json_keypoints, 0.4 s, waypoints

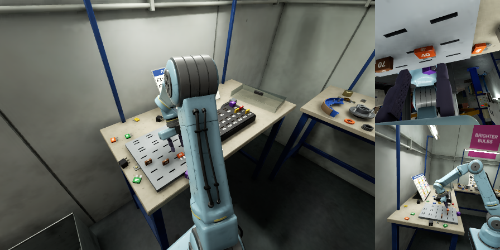R 411 -156 62, -51 3 -86, -7 -100 1, 38. Base. Head -38 38. Camera 7 131 561, 61 -49 -62, -62 -78 0
{"arm": {"points": [471.4, -159.6, 165.8, 412.7, -127.2, 62.1, 408.5, -184.9, 62.6]}, "base": [0.0, 0.0, 0.000], "head": [-0.670, 0.670]}

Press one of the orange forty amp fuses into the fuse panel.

{"arm": {"points": [465.5, -159.5, 148.9, 407.2, -126.9, 45.1, 403.6, -184.6, 45.1]}}
